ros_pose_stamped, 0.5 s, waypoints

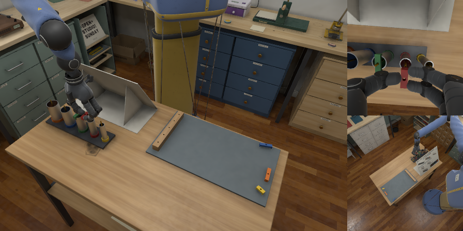R 531 -602 148, 0 0 -100, 69 73 0, 10, tips 0 -19 158, 15 14 160, -15 14 160. Base. Camera 1317 -474 853, -68 22 -70, 28 96 3
pose: {position: {x: 0.5312, y: -0.6017, z: 0.1479}, orientation: {x: 0.371, y: 0.929, z: -0.001, w: 0.000}}
gripper: {position: 0.0104}
thumb: {thumb_x: 0.0000, thumb_y: -0.0186, thumb_z: 0.1585}
index: {index_x: 0.0152, index_y: 0.0143, index_z: 0.1602}
middle: {middle_x: -0.0152, middle_y: 0.0143, middle_z: 0.1602}
base: {forward: 0.0000, left: 0.0000, turn_left: 0.000}

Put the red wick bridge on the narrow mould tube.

pose: {position: {x: 0.5207, y: -0.5883, z: 0.1365}, orientation: {x: 0.372, y: 0.928, z: -0.003, w: -0.001}}
gripper: {position: 0.0000}
thumb: {thumb_x: 0.0000, thumb_y: -0.0162, thumb_z: 0.1573}
index: {index_x: 0.0152, index_y: 0.0123, index_z: 0.1592}
middle: {middle_x: -0.0152, middle_y: 0.0123, middle_z: 0.1592}
